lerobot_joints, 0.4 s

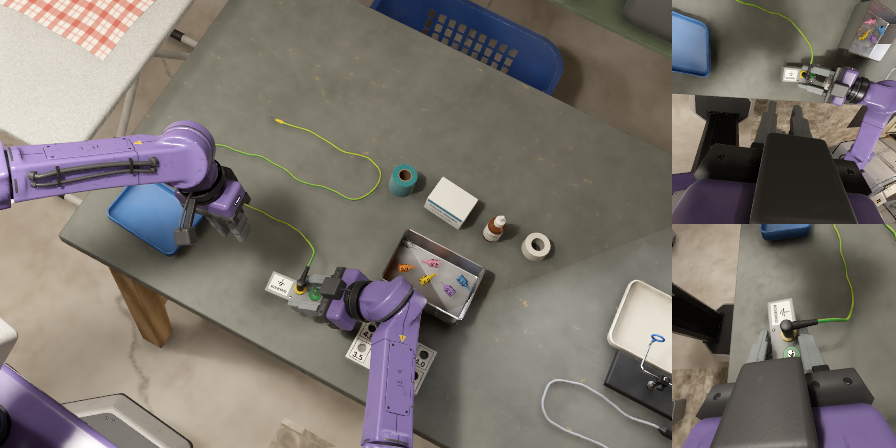R joints 84 60 92 87 108 90 71, 519 -204 845, -15 73 -66, 98 20 0, 39. L joints 154 -6 37 79 24 -72 63, 494 -78 1021, 6 -34 -94, 16 -93 34, 22. Torso joints 609. Camera 107 -397 2257, 36 14 -92, 55 -83 9
{"right_j1.pos": 84.0, "right_j2.pos": 60.1, "right_j3.pos": 91.7, "right_j4.pos": 87.4, "right_j5.pos": 108.4, "right_j6.pos": 90.1, "right_j7.pos": 71.5, "right_grip.pos": 42, "left_j1.pos": 153.6, "left_j2.pos": -6.3, "left_j3.pos": 37.1, "left_j4.pos": 79.2, "left_j5.pos": 23.6, "left_j6.pos": -72.3, "left_j7.pos": 63.2, "left_grip.pos": 23, "t1.pos": 608.8}

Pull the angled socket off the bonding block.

{"right_j1.pos": 97.6, "right_j2.pos": 55.9, "right_j3.pos": 89.8, "right_j4.pos": 93.8, "right_j5.pos": 95.8, "right_j6.pos": 96.3, "right_j7.pos": 86.7, "right_grip.pos": 1, "left_j1.pos": 150.3, "left_j2.pos": -9.9, "left_j3.pos": 37.8, "left_j4.pos": 76.7, "left_j5.pos": 23.6, "left_j6.pos": -67.2, "left_j7.pos": 62.9, "left_grip.pos": 23, "t1.pos": 608.9}
